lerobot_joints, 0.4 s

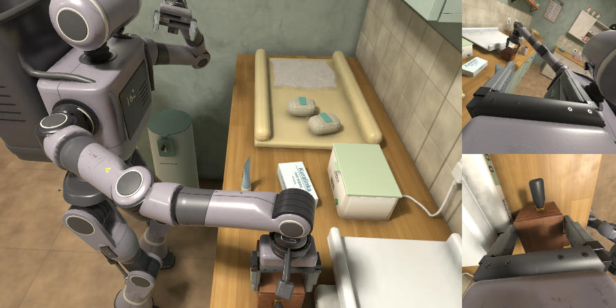R joints 92 38 -68 30 -109 102 76, 574 -484 93, 1 0 -100, -100 -8 -1, 94. L joints 57 44 1 144 -73 64 34, 253 105 361, 22 -97 -7, -94 -23 27, 94. Torso joints 386. Camera 507 -830 708, -8 76 -65, 99 10 0
{"right_j1.pos": 91.5, "right_j2.pos": 37.7, "right_j3.pos": -68.1, "right_j4.pos": 30.2, "right_j5.pos": -109.4, "right_j6.pos": 102.0, "right_j7.pos": 76.1, "right_grip.pos": 100, "left_j1.pos": 56.9, "left_j2.pos": 43.7, "left_j3.pos": 1.0, "left_j4.pos": 143.6, "left_j5.pos": -72.5, "left_j6.pos": 63.8, "left_j7.pos": 34.1, "left_grip.pos": 100, "t1.pos": 386.4}

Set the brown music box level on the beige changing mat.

{"right_j1.pos": 90.1, "right_j2.pos": 38.4, "right_j3.pos": -67.9, "right_j4.pos": 31.7, "right_j5.pos": -109.1, "right_j6.pos": 101.1, "right_j7.pos": 76.8, "right_grip.pos": 100, "left_j1.pos": 56.9, "left_j2.pos": 43.7, "left_j3.pos": 1.0, "left_j4.pos": 143.6, "left_j5.pos": -72.5, "left_j6.pos": 63.8, "left_j7.pos": 34.0, "left_grip.pos": 100, "t1.pos": 386.4}
